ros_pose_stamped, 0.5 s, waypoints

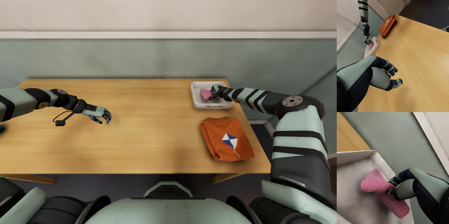R 720 -310 74, 37 0 -93, 93 1 37, 5, tips 8 32 104, 18 48 105, 3 51 106, -11 45 103. L 442 330 132, 0 1 -100, -18 98 1, 20, tips 12 -23 104, 18 -56 105, 4 -55 105, -11 -56 102. Base. Head 0 52. Camera 130 1 617, 61 0 -79, 0 -100 0
right_pose: {position: {x: 0.7200, y: -0.3103, z: 0.0740}, orientation: {x: 0.692, y: 0.698, z: 0.131, w: 0.133}}
right_gripper: {position: 0.0051}
right_thumb: {thumb_x: 0.0084, thumb_y: 0.0318, thumb_z: 0.1035}
right_index: {index_x: 0.0182, index_y: 0.0483, index_z: 0.1052}
right_middle: {middle_x: 0.0032, middle_y: 0.0506, middle_z: 0.1056}
right_ring: {ring_x: -0.0113, ring_y: 0.0450, ring_z: 0.1030}
left_pose: {position: {x: 0.4416, y: 0.3300, z: 0.1318}, orientation: {x: -0.089, y: 0.996, z: 0.003, w: 0.001}}
left_gripper: {position: 0.0195}
left_thumb: {thumb_x: 0.0124, thumb_y: -0.0233, thumb_z: 0.1045}
left_index: {index_x: 0.0175, index_y: -0.0556, index_z: 0.1051}
left_middle: {middle_x: 0.0038, middle_y: -0.0552, middle_z: 0.1048}
left_ring: {ring_x: -0.0108, ring_y: -0.0562, ring_z: 0.1024}
base: {forward: 0.0000, left: 0.0000, turn_left: 0.000}
head: {pan: 0.000, tilt: 0.908}

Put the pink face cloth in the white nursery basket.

right_pose: {position: {x: 0.7128, y: -0.3110, z: 0.0624}, orientation: {x: 0.697, y: 0.704, z: 0.097, w: 0.097}}
right_gripper: {position: 0.0000}
right_thumb: {thumb_x: 0.0143, thumb_y: 0.0513, thumb_z: 0.0953}
right_index: {index_x: 0.0169, index_y: 0.0367, index_z: 0.1008}
right_middle: {middle_x: 0.0039, middle_y: 0.0437, middle_z: 0.1023}
right_ring: {ring_x: -0.0108, ring_y: 0.0425, ring_z: 0.1020}
left_gripper: {position: 0.0189}
left_thumb: {thumb_x: 0.0124, thumb_y: -0.0235, thumb_z: 0.1045}
left_middle: {middle_x: 0.0038, middle_y: -0.0550, middle_z: 0.1045}
left_ring: {ring_x: -0.0108, ring_y: -0.0564, ring_z: 0.1024}
